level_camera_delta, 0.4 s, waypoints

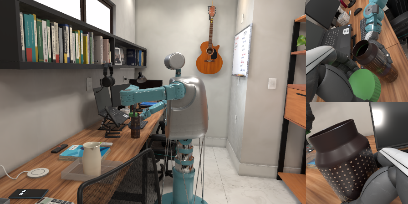R -133 494 1855, 9 47 -88, -100 0 -10, 68, tips 16 9 124, 21 96 127, 4 88 125. L -146 363 1752, 0 100 0, 23 0 -97, 59, tips 15 -8 125, 22 -82 125, 4 -82 125. Camera 1344, 0 15 99, 100 -2 0

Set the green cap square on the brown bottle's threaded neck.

R500500500500500500485t501535493i500487502m500486498 L502481523500465500485t502481498i499512499m499505499
